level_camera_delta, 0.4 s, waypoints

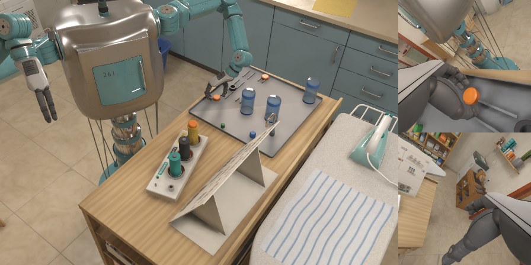R -430 699 792, 0 100 0, 43 0 -90, 96, tips 15 -12 123, 21 106 124, 4 106 125. L 78 1118 1323, 1 100 0, 97 -1 25, 47, tips 15 -16 124, 24 -77 126, 6 -78 125. Base. Camera 1142, 0 72 70, 100 0 0

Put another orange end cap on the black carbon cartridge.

R500500500500500500500 L500504500499501500493t500494500i500506500m500505500 B500500500
